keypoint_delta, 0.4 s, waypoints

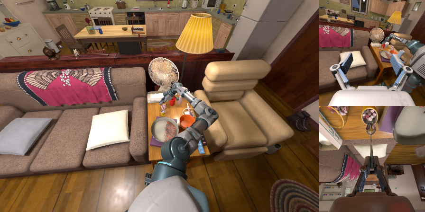R 15 720 637, -59 80 -6, 10 0 -100, 8. L -478 383 -129, 25 7 97, 96 -17 -24, 96. Base. Head -72 50. Camera 915, 0 77 64, 100 0 0

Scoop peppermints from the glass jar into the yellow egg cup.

R485472504516510495514510511 L500500500500500500500500500 B500500500 E501500
